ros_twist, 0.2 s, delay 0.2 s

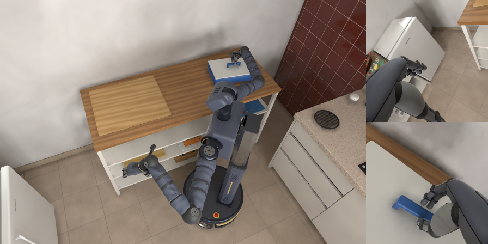R 133 -853 125, 0 -1 -100, 52 -85 1, 25, tips 14 27 124, 24 67 125, 6 67 125, -10 43 56, -22 42 51. L 418 414 243, 0 0 -100, -99 -15 0, 96, tips 15 12 123, 21 -106 124, 4 -106 125, -13 -107 122, -28 -104 102. Base. Camera -33 949 1572, 20 -58 -79, -94 -34 1

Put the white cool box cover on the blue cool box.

right_twist: {linear: {x: 0.003, y: -0.001, z: 0.256}, angular: {x: 0.00, y: 0.00, z: 0.00}}
right_gripper: {position: 0.070}
right_thumb: {thumb_x: 0.000, thumb_y: -0.025, thumb_z: 0.000}
right_index: {index_x: 0.000, index_y: 0.021, index_z: 0.000}
right_middle: {middle_x: 0.000, middle_y: 0.016, middle_z: 0.000}
right_ring: {ring_x: 0.000, ring_y: -0.009, ring_z: 0.020}
right_little: {little_x: 0.001, little_y: -0.008, little_z: 0.014}
left_twist: {linear: {x: 0.000, y: 0.000, z: 0.000}, angular: {x: 0.00, y: 0.00, z: 0.00}}
left_gripper: {position: 0.096}
left_thumb: {thumb_x: 0.000, thumb_y: 0.000, thumb_z: 0.000}
left_index: {index_x: 0.000, index_y: 0.000, index_z: 0.000}
left_middle: {middle_x: 0.000, middle_y: 0.000, middle_z: 0.000}
left_ring: {ring_x: 0.000, ring_y: 0.000, ring_z: 0.000}
left_little: {little_x: 0.000, little_y: 0.000, little_z: 0.000}
cmd_vel: {linear: {x: 0.000, y: 0.000}, angular: {z: 0.00}}
